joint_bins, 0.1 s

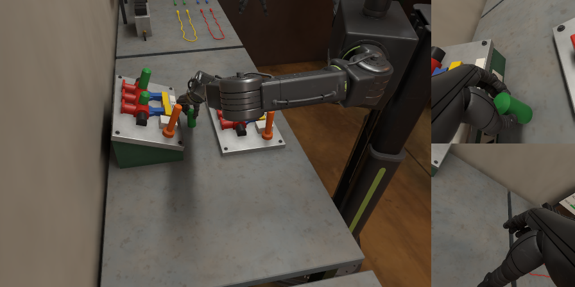R joints 145 92 -122 132 -100 80 -139, 411 -340 276, 0 0 -100, 100 0 0, 81, tips 13 -10 103, 18 89 104, 3 90 105, -11 90 102, -24 88 86. L joints 93 33 -117 97 60 -34 48, 559 68 53, 0 0 -100, -81 58 0, 24, tips 13 -22 104, 20 -59 105, 5 -58 105, -8 -34 50, -18 -33 45. Torso joints 742. Base. Camera 271 926 749, 16 -71 -68, -97 -23 0

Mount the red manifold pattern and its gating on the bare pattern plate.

128 128 128 128 128 128 128 255 128 128 128 128 128 128 128 128 128 128 128 128 128 128 128 132 129 129 131 132 125 127 30 128 128 128 128 128 128 128 128 128 128 127 127 128 128 128 128 128 128 128
